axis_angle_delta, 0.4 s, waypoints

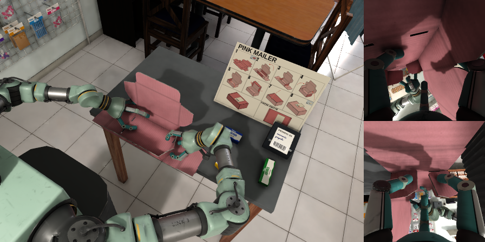R 527 -158 851, -8 67 -74, -86 33 39, 58, tips 0 -36 147, 33 19 147, -32 18 146. L 569 44 853, 46 -69 -56, 82 57 -2, 103, tips 0 62 147, 47 -27 146, -54 -31 147. Base. Camera 30 -412 1753, 55 26 -80, 51 -86 7

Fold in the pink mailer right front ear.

right position: -1.1 7.2 -1.2; rotation: -0.48 -0.56 -0.68 0.2; gripper: 5.6; thumb: 0.0 0.0 0.0; index: -0.3 -0.2 0.0; middle: 0.0 0.0 0.0
left position: -0.2 0.5 -2.2; rotation: 0.86 -0.51 0.07 1.6; gripper: 13.1; thumb: 0.0 -0.2 0.0; index: 5.2 -0.8 -1.8; middle: 0.1 0.1 0.0
base: 0.0 0.0 0.0
